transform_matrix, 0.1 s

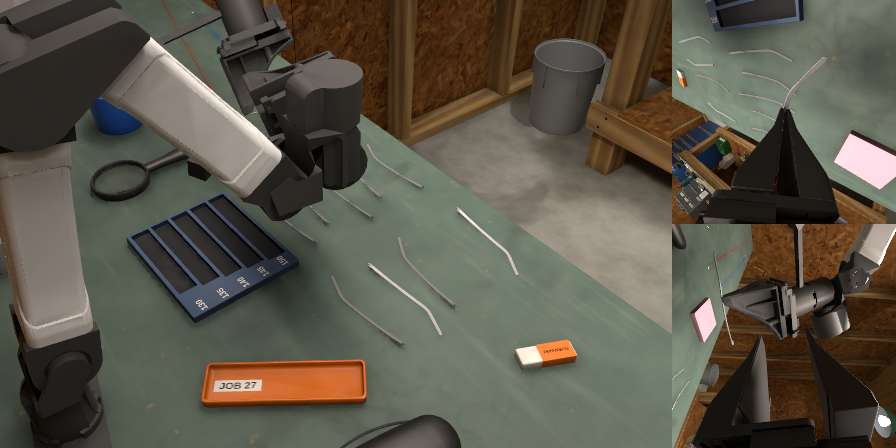R 356 -76 984, 8 100 0, -27 3 96, 41. L 368 30 905, 13 -57 -81, 12 82 -56, 3. Camera 168 -777 1402, 28 70 -66, 92 -40 -3
right matrix: -0.959 -0.270 0.085 0.356 0.080 0.028 0.996 -0.076 -0.271 0.963 -0.005 0.984; gripper: 0.041
left matrix: -0.984 0.125 0.128 0.368 0.031 0.822 -0.569 0.030 -0.176 -0.556 -0.812 0.905; gripper: 0.003

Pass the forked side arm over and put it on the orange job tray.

right matrix: -0.971 -0.219 0.095 0.359 0.090 0.032 0.995 -0.076 -0.221 0.975 -0.012 0.983; gripper: 0.040
left matrix: -0.985 0.091 0.144 0.362 -0.028 0.747 -0.664 0.027 -0.168 -0.658 -0.734 0.913; gripper: 0.000
